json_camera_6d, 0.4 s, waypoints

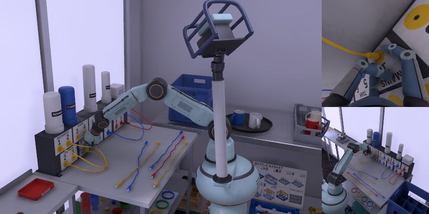R -428 244 1856, -45 70 56, -82 -57 6, 44, tips 0 28 103, 31 6 146, -30 6 146. Base. Camera 889, 2 -94 -33
{"arm": {"position": [-0.428, 0.244, 1.856], "rotation": [-0.359, 0.429, -0.829, -0.819, -0.571, 0.059], "gripper": 0.044, "thumb": [0.000, 0.028, 0.103], "index": [0.031, 0.006, 0.146], "middle": [-0.030, 0.006, 0.146]}, "base": [0.000, 0.000, 0.000]}

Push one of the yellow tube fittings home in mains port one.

{"arm": {"position": [-0.416, 0.249, 1.856], "rotation": [-0.366, 0.428, -0.826, -0.750, -0.662, -0.010], "gripper": 0.035, "thumb": [0.000, 0.028, 0.103], "index": [0.020, 0.009, 0.140], "middle": [-0.025, 0.007, 0.142]}, "base": [0.000, 0.000, 0.000]}
